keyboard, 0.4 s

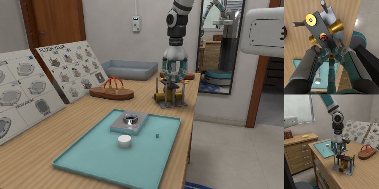R 142 241 850, 0 100 0, 37 0 -93, 18, tips 0 -17 146, 15 -5 146, 10 14 146, -10 14 147, -17 -6 146. Base. Camera 372, 0 35 94, 100 1 0

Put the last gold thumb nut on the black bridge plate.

> d1 f10 s1 x15
